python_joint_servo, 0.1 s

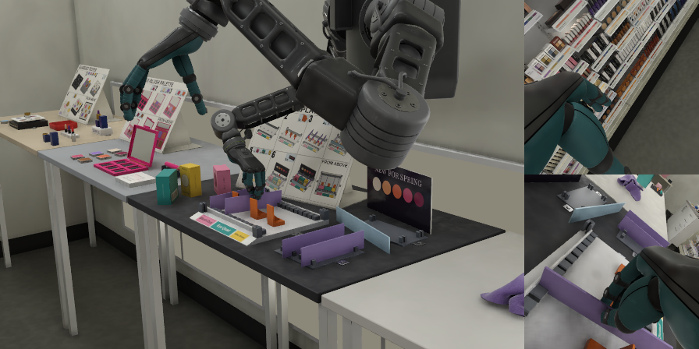R joints -19 56 -1 93 91 -94 -124, 270 -434 62, -2 6 -100, -53 84 6, 0, tips 15 39 124, 23 53 125, 6 52 125, -10 42 56. L joints 33 61 -11 132 58 -98 42, 461 301 433, 0 0 -100, -100 0 0, 96, tips 15 12 123, 21 -106 124, 4 -106 125, -12 -107 122. Torso joints 531. Base. Camera 399 1477 617, -8 -97 -25, -100 9 -4
right.servo_j([-0.328, 0.984, -0.011, 1.623, 1.581, -1.633, -2.168])
right.gripper.move(0.000)
right.move_thumb(0.015, 0.039, 0.124)
right.move_index(0.023, 0.053, 0.125)
right.move_middle(0.006, 0.052, 0.125)
right.move_ring(-0.010, 0.042, 0.056)
left.servo_j([0.569, 1.070, -0.201, 2.306, 1.015, -1.707, 0.728])
left.gripper.move(0.096)
left.move_thumb(0.015, 0.012, 0.123)
left.move_index(0.021, -0.106, 0.124)
left.move_middle(0.004, -0.106, 0.125)
left.move_ring(-0.012, -0.107, 0.122)
torso.move(0.531)
base.move(0.000, 0.000, 0.000)

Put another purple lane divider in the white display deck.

right.servo_j([-0.273, 0.975, -0.063, 1.594, 1.557, -1.653, -2.141])
right.move_thumb(0.016, 0.054, 0.119)
right.move_index(0.023, 0.046, 0.123)
right.move_middle(0.006, 0.045, 0.122)
